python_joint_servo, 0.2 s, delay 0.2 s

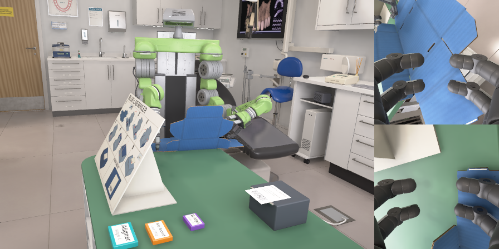R joints -6 7 68 41 31 -106 -140, 683 -150 764, 49 -1 -87, -87 2 -49, 44, tips 18 -30 131, 18 30 130, -18 30 131, -18 -30 131. L joints 28 -4 58 63 132 -156 28, 511 196 787, 20 -82 -54, -64 30 -70, 28, tips 19 22 130, 18 -22 131, -18 -22 130, -18 22 130. Torso joints 466. Base. Camera 1882 -158 1216, -96 12 -27, 11 99 3
right.servo_j([-0.099, 0.130, 1.185, 0.724, 0.534, -1.852, -2.449])
right.gripper.move(0.044)
right.move_thumb(0.018, -0.030, 0.131)
right.move_index(0.018, 0.030, 0.130)
right.move_middle(-0.018, 0.030, 0.131)
right.move_ring(-0.018, -0.030, 0.131)
left.servo_j([0.491, -0.076, 1.018, 1.106, 2.302, -2.720, 0.482])
left.gripper.move(0.028)
left.move_thumb(0.019, 0.022, 0.130)
left.move_index(0.018, -0.022, 0.131)
left.move_middle(-0.018, -0.022, 0.130)
left.move_ring(-0.018, 0.022, 0.130)
torso.move(0.466)
base.move(0.000, 0.000, 0.000)

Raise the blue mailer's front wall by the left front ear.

right.servo_j([-0.097, 0.106, 1.163, 0.747, 0.511, -1.804, -2.477])
right.gripper.move(0.046)
right.move_index(0.018, 0.033, 0.132)
right.move_middle(-0.018, 0.032, 0.132)
left.servo_j([0.429, -0.251, 1.064, 1.242, 2.186, -2.757, -0.009])
left.move_ring(-0.018, 0.022, 0.131)
torso.move(0.470)
